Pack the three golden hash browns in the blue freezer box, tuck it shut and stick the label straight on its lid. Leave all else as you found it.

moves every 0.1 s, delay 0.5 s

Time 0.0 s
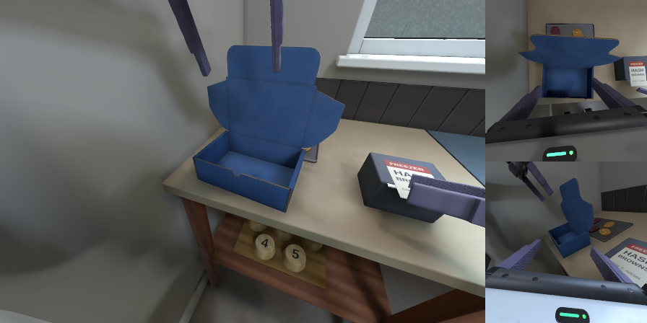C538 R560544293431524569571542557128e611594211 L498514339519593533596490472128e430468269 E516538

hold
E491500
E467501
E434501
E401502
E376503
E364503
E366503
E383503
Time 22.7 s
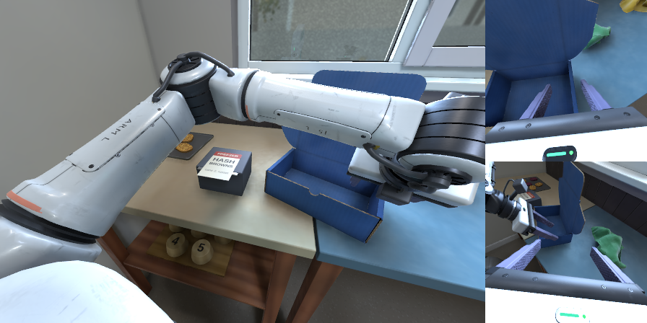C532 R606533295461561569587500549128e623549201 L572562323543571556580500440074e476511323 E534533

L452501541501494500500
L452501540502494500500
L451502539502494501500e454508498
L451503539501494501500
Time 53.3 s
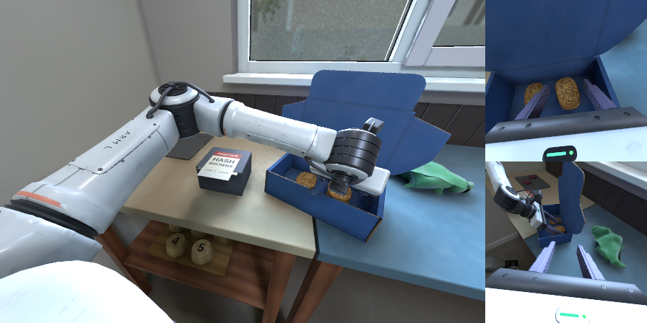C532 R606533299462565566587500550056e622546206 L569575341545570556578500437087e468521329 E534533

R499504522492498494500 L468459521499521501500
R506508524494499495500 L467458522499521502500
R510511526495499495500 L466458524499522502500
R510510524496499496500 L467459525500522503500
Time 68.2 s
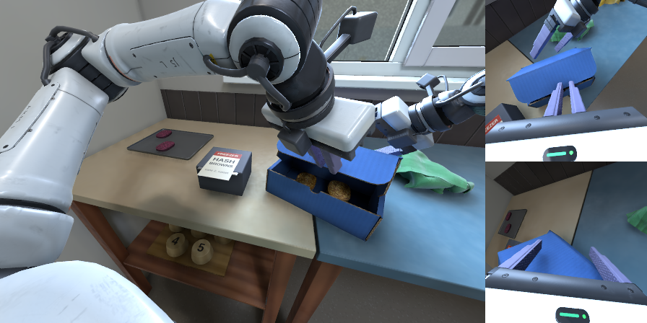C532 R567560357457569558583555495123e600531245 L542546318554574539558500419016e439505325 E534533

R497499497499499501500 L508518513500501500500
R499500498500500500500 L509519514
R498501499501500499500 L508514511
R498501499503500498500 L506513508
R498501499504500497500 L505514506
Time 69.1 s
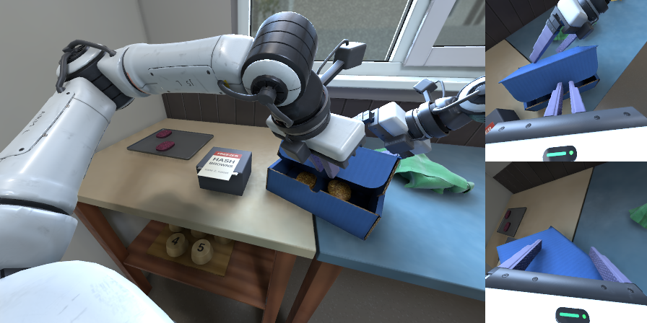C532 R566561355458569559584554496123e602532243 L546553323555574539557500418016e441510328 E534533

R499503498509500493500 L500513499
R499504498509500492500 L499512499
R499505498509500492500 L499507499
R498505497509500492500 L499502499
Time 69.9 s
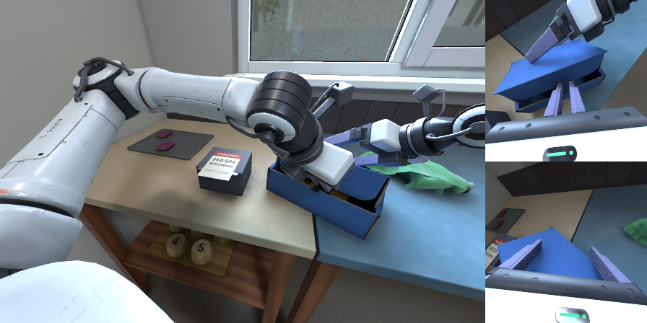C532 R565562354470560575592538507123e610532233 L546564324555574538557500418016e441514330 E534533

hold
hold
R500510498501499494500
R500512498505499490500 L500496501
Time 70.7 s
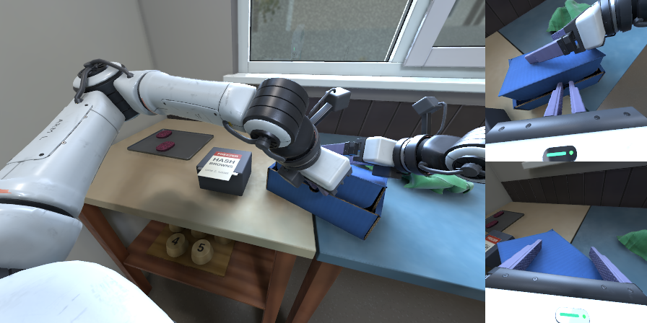C532 R564561354476550583596527511123e613533230 L545565323554575538557500418016e441514330 E534533

R501507500506500491500 L470482507e464501493
R501507500506500492500 L464479516e455506491
R501506500505500494500 L461477521
R501505500503501496500 L462478520
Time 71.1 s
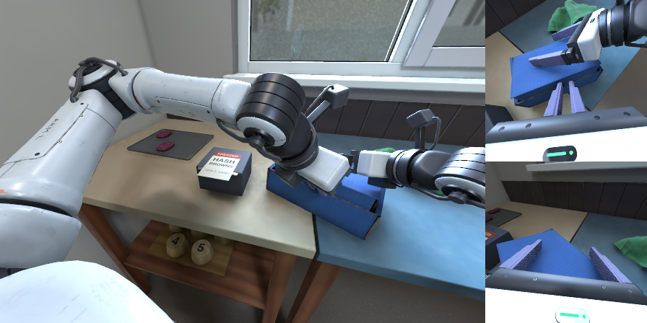C532 R563564353482542589598514513123e614538228 L542562320555575538557500418016e437513329 E534533

R503506501501501497500 L469483517
L478488512
L489494507
hold
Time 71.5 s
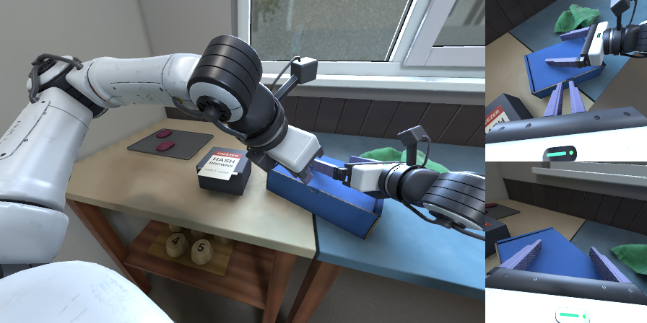C532 R563565353485533593599502515123e615544227 L528553324555574539557500418016e419515325 E534533

hold
hold
hold
hold
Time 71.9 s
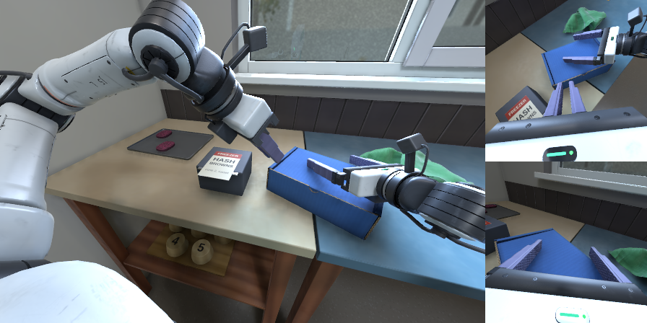C532 R563565353485530594599501515123e615546227 L516546330555574538557500418016e409519321 E534533

L501501501
hold
hold
hold
R500497499498501499460e500490501
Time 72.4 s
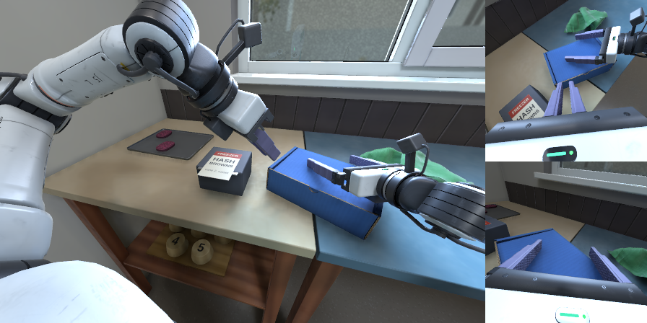C532 R563565353485530594599501515123e615546227 L516547331555574539557500418016e409519321 E534533

R497488497498501502460e501484500
R490481491498500508460e502489497
R482483484498500514500e504498493 L500499500
R475484476497499522460
R469486470496498528467
R465483467495498530500
R463482465494498529500e503512491
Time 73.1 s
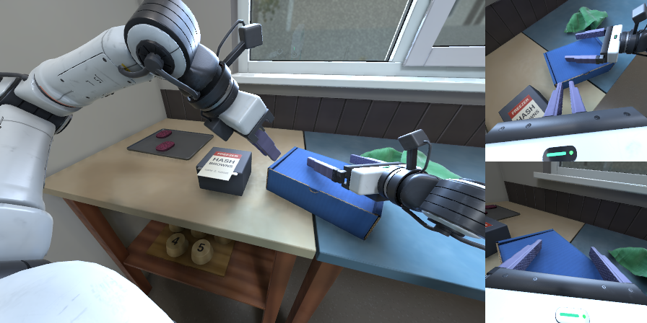C532 R562561351485531594599504514113e615542226 L516547331555574538557500418016e409519321 E534533

R461485465492498529500e501511495
R459490466491498529500e498517499
R458498468489498528500e495521504
R459505471488498528500e492526506
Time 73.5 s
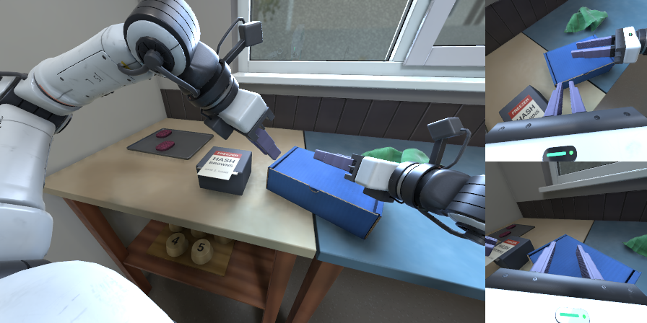C532 R550554340473529592591539515050e617546221 L516546331555574539557500418016e409519321 E534533

R464514477488498528500
R469520482488497527500
R473527489487496526500
R474528495487495525500e486536494
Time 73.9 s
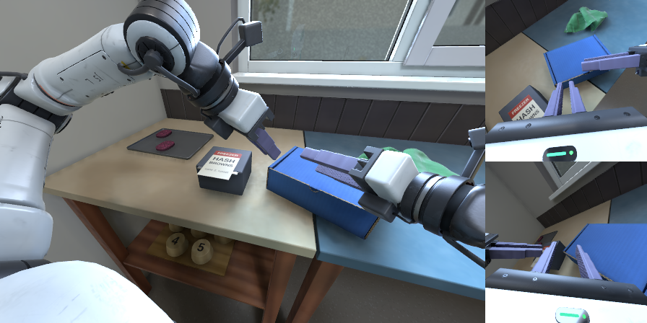C532 R533549325459525587565575509050e617554221 L516546331555574539557500418016e409519321 E534533

R473525502487496522500e483529502
R470518507487498517500e478525515
R462509512486502513500e467521532
R455501517484504509500e456514546
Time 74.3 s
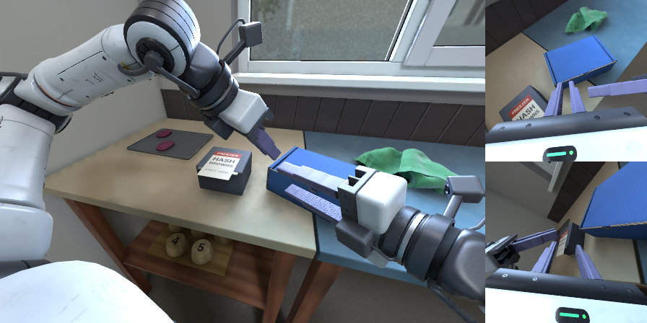C532 R518555315446521581529595494050e612570221 L516546331555574539557500418016e409519321 E534533

R451494520484506506500e449503553
R454490522486507504500e447492552
R466491521490506502500e458487539
R480494518493504500500
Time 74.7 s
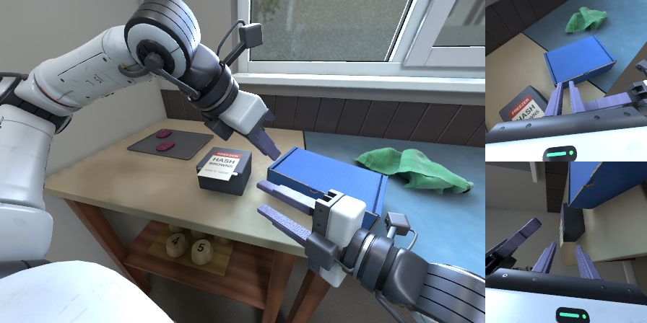C532 R505565317436519575500597475050e601582227 L516546331555574539558500418016e409519321 E534533

R492497510
R498498503500501500500
hold
R500500500500500500500
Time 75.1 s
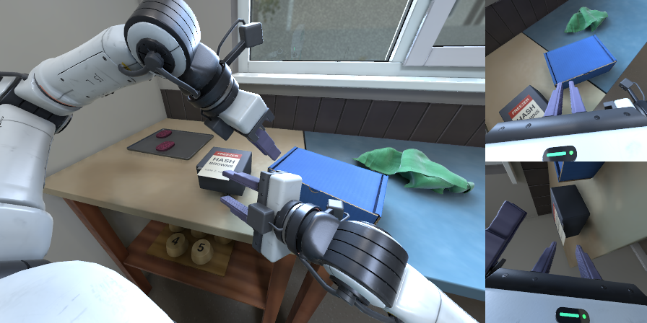C532 R485562325440530575489589455050e581580247 L516546331555574539558500418016e409519321 E534533

R500501500
L501500501500501500484
L508500508500507499500
L517500517500515498500
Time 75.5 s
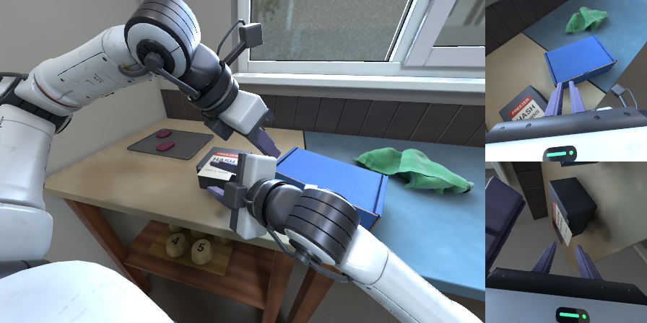C532 R482561329443533575487587452050e577579250 L516547331555574539557500418016e409519321 E534533

L527502526501523497500
R500500501 L535504531501528495500
R499500506 L538507533502530493500
R498501512 L537509532502530492500e526513515
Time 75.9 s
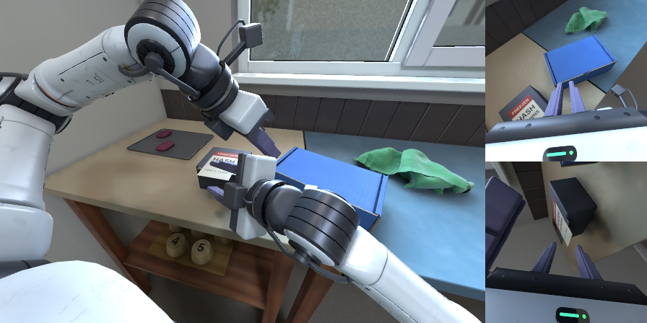C532 R482561329443533575487587452050e577579250 L517546331556574538556500417016e409520322 E534533

R497501514 L535510530502529493500
R498500513 L534510528501527494500
R499500512 L528509523500523495500
R499500510 L521506518500518495500
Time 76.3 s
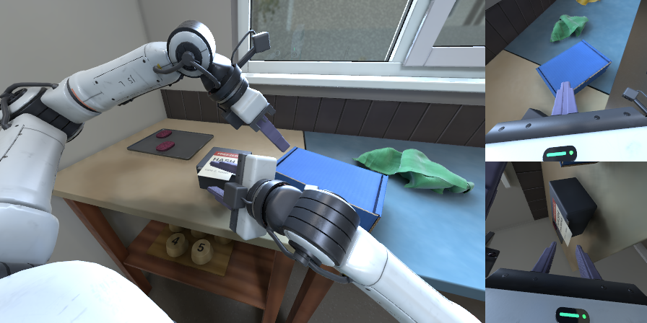C532 R482561329443533575487587452050e577578251 L529548343569571515523498403000e413526326 E534533

R498499506 L512503511501510497500
hold
hold
hold
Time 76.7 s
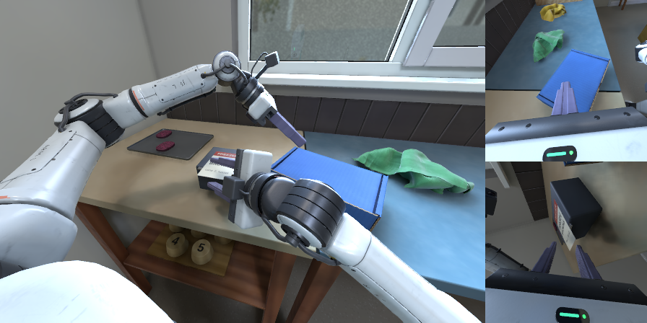C532 R480562335443534575487587452050e575577252 L544552355575564484481498402000e432532333 E534533

R501501500
hold
hold
hold
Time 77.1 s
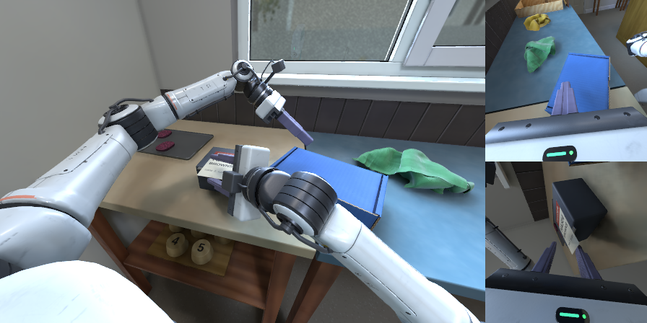C532 R480561337443533575487587452050e574577253 L548554359575562475468500405000e439533334 E534533

L500500499
R501501500
hold
R500500500
